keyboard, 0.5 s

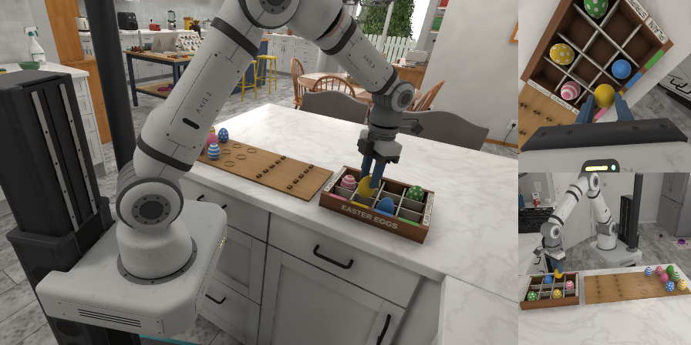R 313 370 663, 0 100 0, 23 0 -97, 35. Base. Camera 475, 3 48 87, 100 -6 0

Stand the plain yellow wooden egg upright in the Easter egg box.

> f40 w1 x1
